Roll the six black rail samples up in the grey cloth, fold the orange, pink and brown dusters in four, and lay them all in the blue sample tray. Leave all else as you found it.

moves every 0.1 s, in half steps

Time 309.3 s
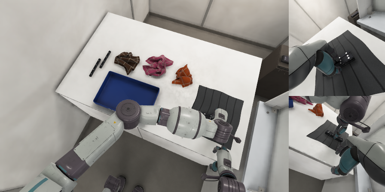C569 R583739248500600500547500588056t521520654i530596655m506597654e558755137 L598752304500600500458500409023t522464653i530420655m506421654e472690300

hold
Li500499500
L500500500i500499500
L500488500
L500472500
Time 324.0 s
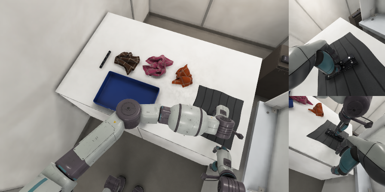C569 R583739248500600500547500588056t521520654i530596655m506597654e558755137 L599748307500600500459500409010t521458652i530428654m506427654e473688300

hold
hold
L500498498500494500500
L499498496500488500500
hold
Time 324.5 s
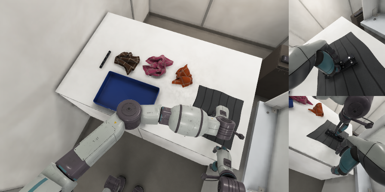C569 R583739248500600500547500588056t521520654i530596655m506597654e558755137 L599748307500600500464500407010t521458652i530428654m506427654e474689300

hold
hold
hold
hold
Lt501489497i500507498m500504498
Lt501500500i500501500m500501500
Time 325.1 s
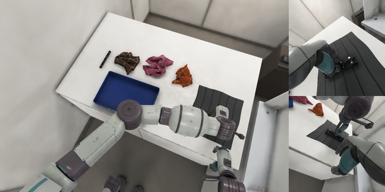C569 R583739248500600500547500588056t521520654i530596655m506597654e558755137 L599748307500600500464500407010t521458653i530428654m506427654e474689299

Lt500501500i500499500m500499500
hold
Lt500500499i500499500m500498500
Li500499500
Lt500502500i500497500m500496500
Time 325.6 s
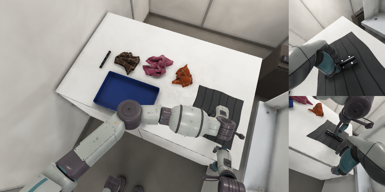C569 R583739248500600500547500588056t521520654i530596655m506597654e558755137 L599748307500600500464500407013t521460652i530426654m506425654e474689299

Li500496500m500496500
Li500496500
Lt500502501
hold
hold
L500488500
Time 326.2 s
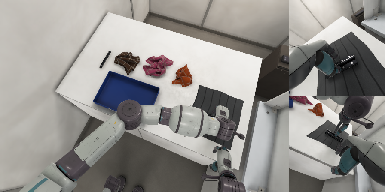C569 R583739248500600500547500588056t521520654i530596655m506597654e558755137 L599748307500600500464500407021t521463653i530422654m506421654e474689299

L500474500e503480505
L500458500
L496448499
L482446509500496502500
L463448522500494500500
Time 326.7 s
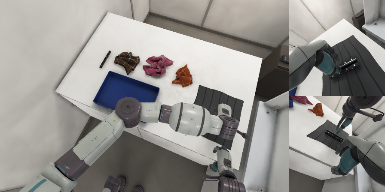C569 R583739248500600500547500588056t521520654i530596655m506597654e558755137 L598738307500600500465500406021t521463653i530422654m506421654e473683302

L436468539500488500500e451486544
L415484553500484500500e433494553
L401496563500482502500e425502553
L399500563498482502500e421504551
L401500561498480502500e420504546
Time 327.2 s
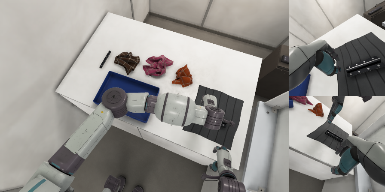C569 R583739248500600500547500588056t521520654i530596655m506597654e558755137 L577733320501600500477501403021t521463653i530422654m506421654e456682314

L401500561500480502500e421504540
L401500561500480502500e422506536
L401500563500480502500e420502534
L399504563500482502500e419504532
L401500563500482502500e420500528
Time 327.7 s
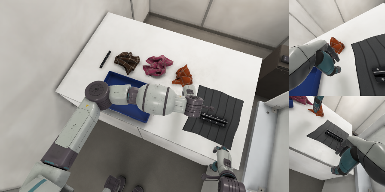C569 R583739248500600500547500588056t521520654i530596655m506597654e558755137 L552733336501600501494501400021t521463653i530422654m506421654e435683324

L401500561498480502500e420500524
L401500561498480502500e423502520
L401500561500482502500e421500518
L401500561500482502500e420498516
L401498563500480502500e423496512
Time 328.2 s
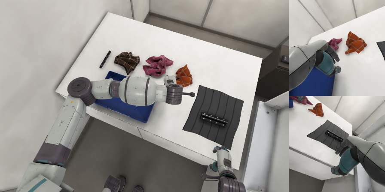C569 R583739248500600500547500588056t521520654i530596655m506597654e558755137 L527733352501600500510500401021t521463653i530422654m506421654e414683330

L401500561500480502500e421496510
L403498561500482502500
L403498561500482502500
L403498561500480500500e427496501
L401500563500478500500e429494499
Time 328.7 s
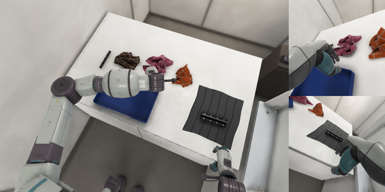C569 R583739248500600500547500588056t521520654i530596655m506597654e558755137 L502732368500600500527500404021t521463653i530422654m506421654e394683331

L401500563500478500500e433494498
L403502563500478502500e438496497
L405502564500476502500e444494496
L406502566500474502500e450494495
L406504568502472500500e454496494
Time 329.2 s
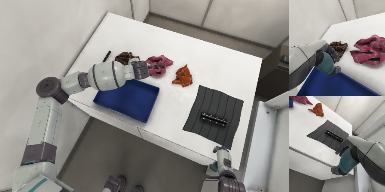C569 R583739248500600500547500588056t521520654i530596655m506597654e558755137 L477733384500600499547499412021t521463653i530422654m506421654e378682330

L406504568502472500500e459498492
L406504566500470500500e465498493
L406504566500470502500e471496495
L406504568502470502500e474496495
L408504568502470500500e478496496
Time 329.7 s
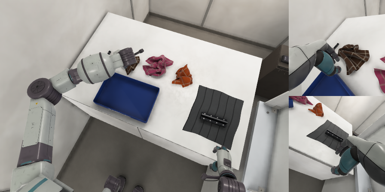C569 R583739248500600500547500588056t521520654i530596655m506597654e558755137 L453734402500600499568500427021t521463653i530422654m506421654e369681329

L408504568502470500500e482496497
L406506568502470500500e486498497
L406504568502468500500e492496499
L408506568500470502500e500496500
L413508565502472502500e508496503
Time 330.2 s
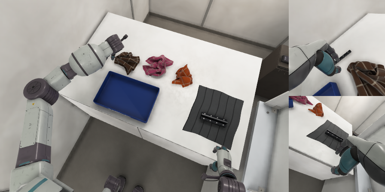C569 R583739248500600500547500588056t521520654i530596655m506597654e558755137 L429735419501600499585499448021t521463653i530422654m506421654e367680328

L422516559502474502500e512500502
L448528541502484500500
L474538522502492500500
L490536508
L495526503
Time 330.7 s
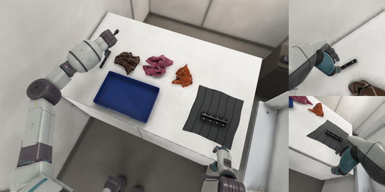C569 R583739248500600500547500588056t521520654i530596655m506597654e558755137 L417742428500600499591499459021t521463653i530422654m506421655e369682328

L498512502
hold
hold
hold
L500508500t500501500i500498500m500498500
L500514500t500504500i500496500m500496500
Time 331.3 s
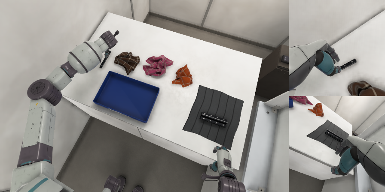C569 R583739248500600500547500588056t521520654i530596655m506597654e558755137 L417744429500600500591500459021t521463653i530421654m506421654e369683328

L502522500
L502526500
L502532500
L500530500
L500528500
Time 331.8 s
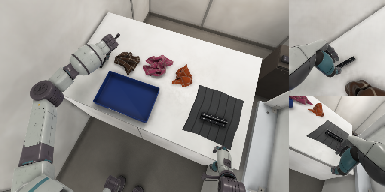C569 R583739248500600500547500588056t521520654i530596655m506597654e558755137 L417751429500600500591500459029t521467653i530418654m506417655e370686328

L500522500
L502516500
L502512500
L500510500
L498510500
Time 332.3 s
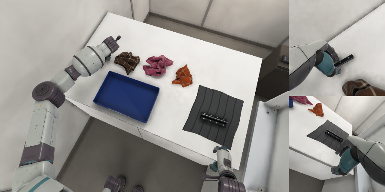C569 R583739248500600500547500588056t521520654i530596655m506597654e558755137 L417755429500600500591500459029t521467653i530418654m506417655e371688328

L498508500
L498508500e498496500
hold
L500510500
hold
Li499499500
Lt500497500i500501500m500502500
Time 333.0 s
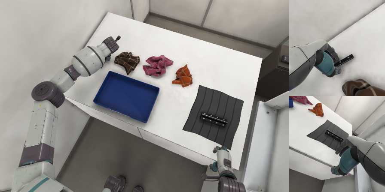C569 R583739248500600500547500588056t521520654i530596655m506597654e558755137 L417755429501600500591500459029t521467653i530418654m506417655e371688328

Lt500494500i500504500m500505500
hold
Lt500494500i500505500m500505500
L496510501t500494500i500504500m500505500
Lt500493499i500504500m500505500
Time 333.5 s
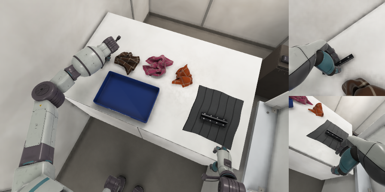C569 R583739248500600500547500588056t521520654i530596655m506597654e558755137 L418755429501600500591499459020t521464654i530423655m506425655e371688328

Lt500492499i500505500m500506500
Lt500491499i500505500m500506500
Li500505500m500506499
Lt500498499i500505500m500500499
Lt501492498i500503499m500503499
Lt502482495i499507497m500505498
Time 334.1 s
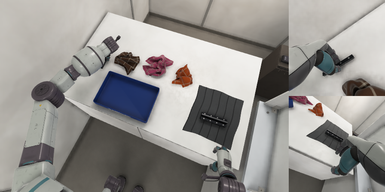C569 R583739248500600500547500588056t521520654i530596655m506597654e558755137 L418755429501600500591499459013t521462654i530429655m506429655e371688328

Lt503473491i499512495m500508497
Lt503472490i499513494
Li500514494m501509496
hold
hold
L496506501t502474491
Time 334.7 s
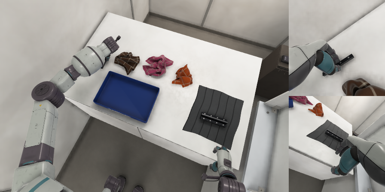C569 R583739248500600500547500588056t521520654i530596655m506597654e558755137 L418755429501600500591499459009t521459653i530429654m506430655e371688328

L498502502
L498496502
L498488502
L498474500
L500462500
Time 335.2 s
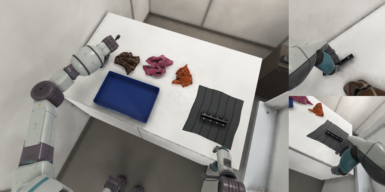C569 R583739248500600500547500588056t521520654i530596655m506597654e558755137 L417752429500600500591500459009t521459653i530429654m506430655e370687328

L502454498
L502452498
L502458498
L500468500
L500484500
